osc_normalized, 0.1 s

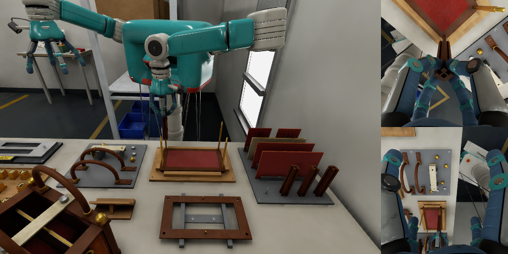R 493 -127 1161, 0 0 -100, -94 35 0, 126, tips 0 -73 123, 72 0 123, 0 72 123, -72 0 123. L 380 189 1017, 0 1 -100, 90 44 1, 11, tips 0 11 122, 12 0 122, 0 -14 122, -13 0 122. Base. Camera 851 498 1306, -78 -34 -53, -41 91 3

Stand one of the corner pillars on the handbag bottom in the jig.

[0.000, 0.000, 0.000, 0.000, 0.000, 0.000, -1.00, 0.000, 0.000, 0.000, 0.000, 0.000, 0.000, 0.000, 0.000, 0.000, 0.000, 0.000, 0.000, 0.000, -0.005, -0.083, 0.000, 0.000, 0.000, 1.00, 0.000, 0.000, 0.000, 0.000, 0.000, 0.000, 0.000, 0.000, 0.000, 0.000, 0.000, 0.000, 0.000, 0.000, 0.000]
